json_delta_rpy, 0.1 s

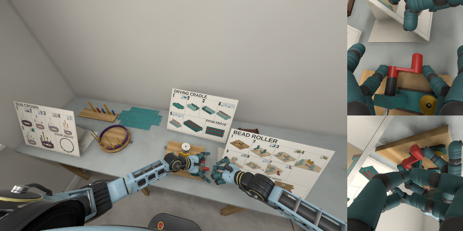R 406 -143 113, 47 53 -71, -82 55 -14, 0, tips 2 1 132, 19 13 106, -19 13 106, -19 -12 106. L 422 -100 79, 32 -75 -57, -92 -11 -37, 112, tips 19 76 127, 19 -61 131, -19 -33 135, -19 33 135. Base. Camera 130 15 761, 66 14 -74, 21 -98 0

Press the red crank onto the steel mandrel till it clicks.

{"right": {"position": {"x": 3.5, "y": 2.8, "z": -3.0}}}
